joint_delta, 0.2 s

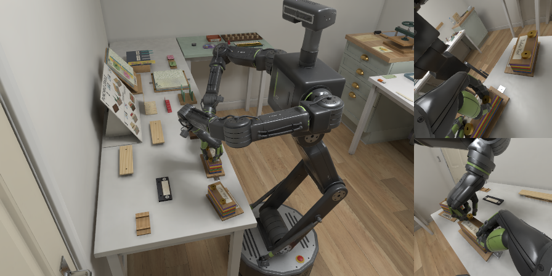R joints 79 57 -114 118 76 -8 49, 370 -63 79, -30 65 -70, 90 43 2, 0, tips 16 41 124, 23 50 125, 5 46 121, -10 41 61, -21 40 55. L joints 84 4 -102 71 113 -106 -139, 397 30 82, -1 1 -100, 89 -46 -1, 16, tips 17 -28 125, 24 -59 126, 7 -59 125, -10 -43 56, -22 -42 51. Torso joints 473. Base. Camera 637 999 927, -18 -78 -60, -98 22 1

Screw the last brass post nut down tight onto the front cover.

R493494489490502502491500t501504498i499498499m500503504r500500500l500500500 L500498501495500498498507t500505500i500496500m500496500r500501501l500500500 B500500500
